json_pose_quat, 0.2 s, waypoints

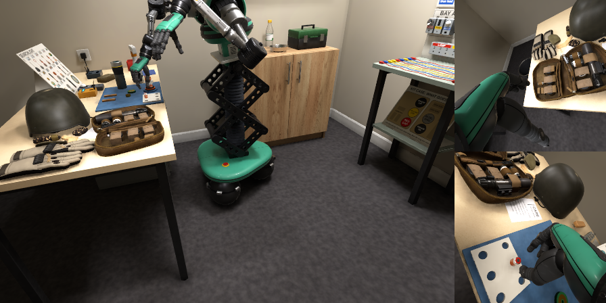R 484 129 831, -1 0 -100, 81 59 0, 17, tips 15 24 125, 15 69 126, 7 43 74, -10 40 66, -22 39 60. L 346 478 1031, 0 1 -100, -85 -53 -1, 96, tips 15 12 123, 21 -106 124, 4 -106 125, -12 -107 122, -28 -104 102. Base. Camera 388 1541 1207, -19 -84 -51, -97 25 -5
{"right": {"position": [0.484, 0.129, 0.831], "rotation": [0.003, -0.454, -0.891, 0.000], "gripper": 0.017, "thumb": [0.015, 0.024, 0.125], "index": [0.015, 0.069, 0.126], "middle": [0.007, 0.043, 0.074], "ring": [-0.010, 0.040, 0.066], "little": [-0.022, 0.039, 0.060]}, "left": {"position": [0.346, 0.478, 1.031], "rotation": [0.005, -0.874, 0.485, 0.001], "gripper": 0.096, "thumb": [0.015, 0.012, 0.123], "index": [0.021, -0.106, 0.124], "middle": [0.004, -0.106, 0.125], "ring": [-0.012, -0.107, 0.122], "little": [-0.028, -0.104, 0.102]}, "base": [0.000, 0.000, 0.000]}

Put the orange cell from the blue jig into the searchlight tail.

{"right": {"position": [0.485, 0.127, 0.825], "rotation": [0.001, -0.453, -0.892, -0.003], "little": [-0.021, 0.039, 0.059]}, "left": {"position": [0.346, 0.478, 1.032]}}
